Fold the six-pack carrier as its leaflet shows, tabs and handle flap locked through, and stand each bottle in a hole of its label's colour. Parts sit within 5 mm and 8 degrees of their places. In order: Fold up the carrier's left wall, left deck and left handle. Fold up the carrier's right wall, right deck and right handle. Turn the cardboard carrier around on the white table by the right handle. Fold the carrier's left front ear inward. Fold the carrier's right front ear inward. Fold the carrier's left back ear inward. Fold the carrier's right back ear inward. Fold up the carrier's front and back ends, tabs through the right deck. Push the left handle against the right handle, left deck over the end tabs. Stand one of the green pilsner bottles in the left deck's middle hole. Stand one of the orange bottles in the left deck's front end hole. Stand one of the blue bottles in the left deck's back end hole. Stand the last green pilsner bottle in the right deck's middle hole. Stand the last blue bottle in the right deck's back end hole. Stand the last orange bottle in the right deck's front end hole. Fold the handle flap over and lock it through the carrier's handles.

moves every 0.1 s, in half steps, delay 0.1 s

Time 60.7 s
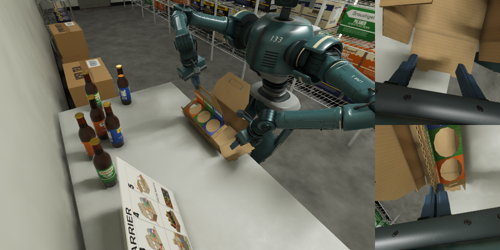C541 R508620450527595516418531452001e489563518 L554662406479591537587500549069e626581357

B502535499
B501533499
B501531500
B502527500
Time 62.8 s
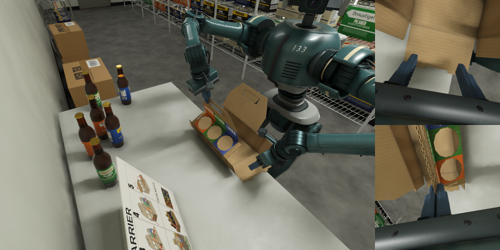C541 R517620426527595516418531452001e502564492 L567663382479591537587500549069e640581333

L467554534
L474554526
R498494501500500500516 L489540511
R491458495 L498530501
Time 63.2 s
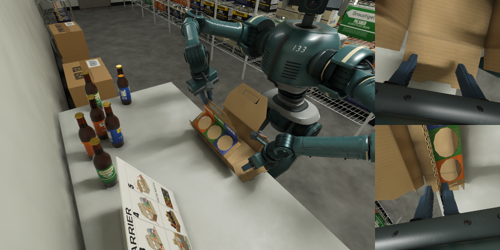C541 R517620425527595516418531452021e502564492 L562672387480591537587500549069e630584333

R482426494497500499500 L500524500
R497442523490500498500 L500514500
R519478559481502495496
R531502578475504493500
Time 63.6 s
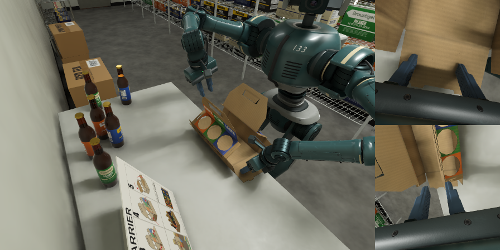C541 R515609427528595513418530451028e503560495 L562676387479590537587500549069e628586333

R538514584475504493493e495520632
R540528585475504493500e506528632
R538536579475504491496e516542630
R535550572473504492500e527550621
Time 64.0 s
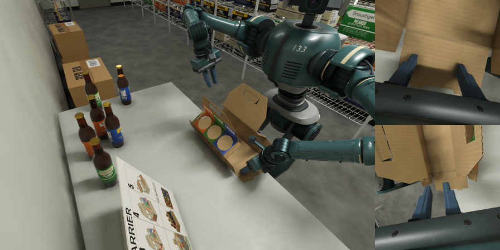C541 R523612445532595493418524448020e501564523 L562676387479591537587500549069e628586333

R532562565473506494497
R529572557473504494500
R526580550473504494497
R522580543475504493500
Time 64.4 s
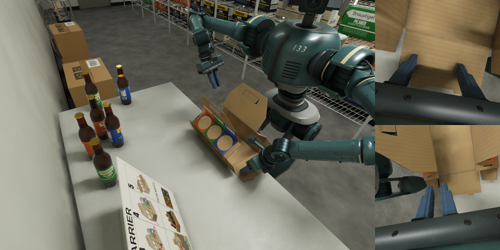C541 R530625460535589473417517447013e510576550 L562676387479591537587500549069e628586333

R522582543475504493500
R521582543474504496500
R521582543474506496496
R521580543476506495500
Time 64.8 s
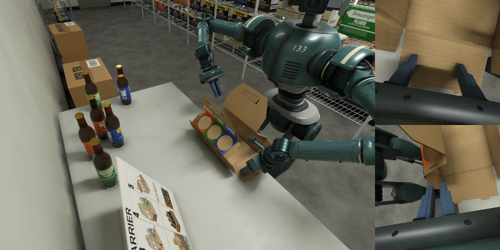C541 R535644469538581454416509447010e524584567 L562676387479591537587500549069e628586333

R518580542476504495495
R520580542474504496500
R519576540477504497500
R510548528486502497500
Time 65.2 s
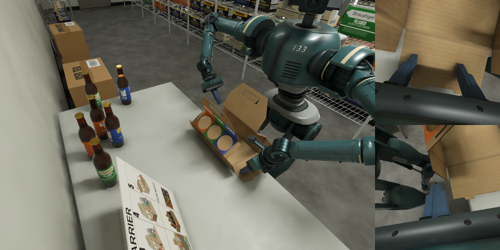C541 R540661479539569438414503449000e535585575 L562676387479591537587500549069e628586333

hold
hold
R499500498
R502502495 L500510500
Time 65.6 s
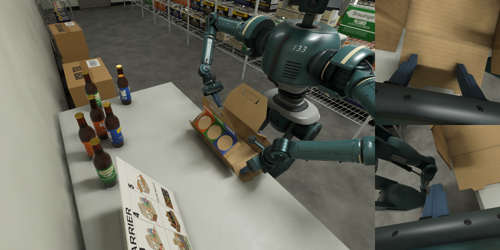C541 R541668483539564434413501450000e535585575 L562676387479591537587500549069e628586333

R516512471
R526520448 L500512500
R516516445
R499506452e457514466
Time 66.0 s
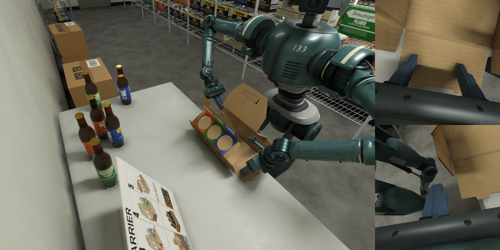C541 R545670477539564434414500450000e530588571 L562676387479591537587500549069e628586333

R482500462e465506469
R471498467
R473500466
R479502461
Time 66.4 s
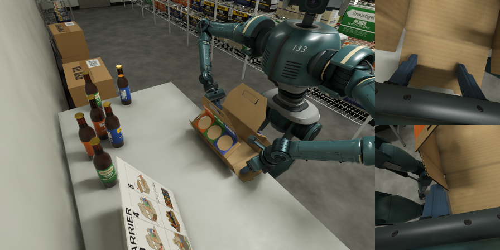C541 R542671468539564434414501450000e522591564 L562676387479591537587500549069e628586333

R492500456
R503500455
R510500457
R514500461
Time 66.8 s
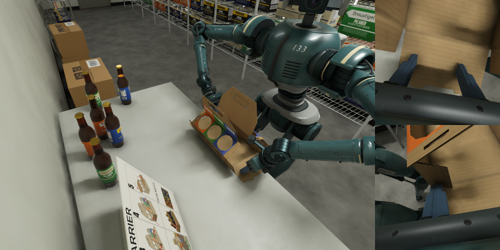C541 R540671459539564434414500450000e515593557 L562676387479591537587500549069e628586333

R511500476
hold
hold
hold
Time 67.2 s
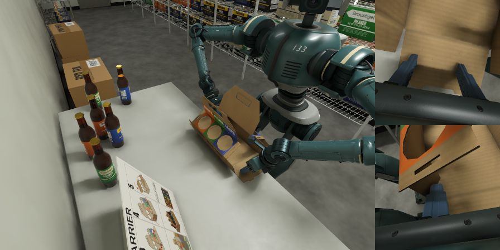C541 R542671453539564434414500450000e511593551 L562676387479590537587500549069e628586333

hold
hold
hold
R493500503
R465502530
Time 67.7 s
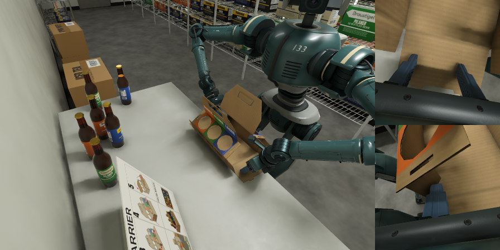C541 R542671453539564434414500450000e511593551 L562676387479591537587500549069e628586333

R435502558
R420500562
R416500547
R412502503e485496485
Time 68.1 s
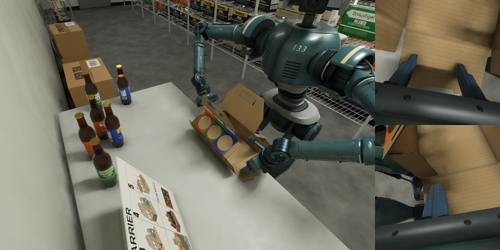C541 R530671464539564434413500450000e519593561 L562676387479591537587500549069e628586333

R408502463
R404502443
R406502442501500502500
R408502441
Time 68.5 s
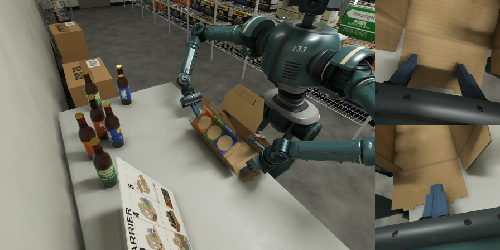C541 R510671459539564434414501450000e513594553 L562676387479590537587500549069e628586333

R421502442
R466502445
R515502453
R539502479
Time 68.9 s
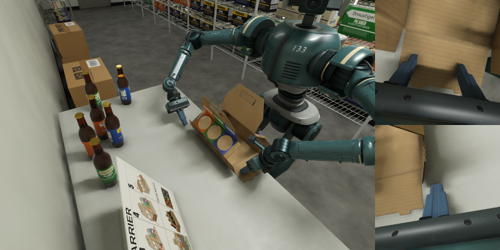C541 R495671447539564434414500449000e506598539 L562676387479591537587499549069e628586333

R544500505e505488517
R544500512
R548500501
R547502489
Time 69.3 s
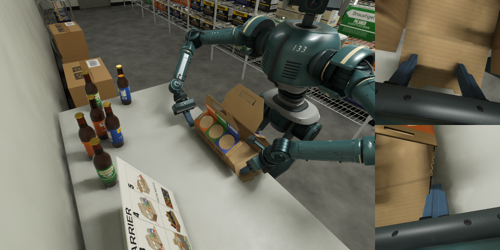C541 R504671445538565434413500450000e506596541 L562676387479591537587500549069e628586333

R543500478
R536500467
R531502465
R518500477
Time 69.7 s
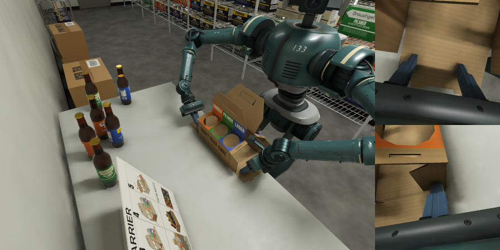C541 R513671441538565434414500450000e506596540 L562676387479591537587500549069e628586333

hold
hold
hold
hold
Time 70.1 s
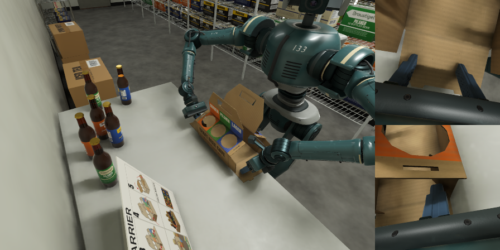C541 R516671438538564434414500450000e505596538 L562676387479591537587500549069e628586333

hold
hold
hold
hold
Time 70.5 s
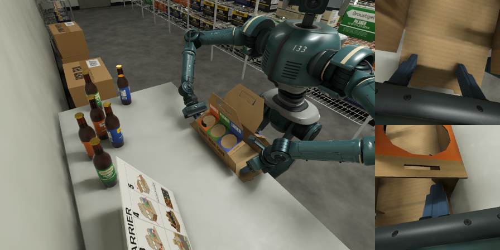C541 R516671438538564434414500450000e505596538 L562676387479591537587500549069e628586333

hold
hold
R497504499
hold
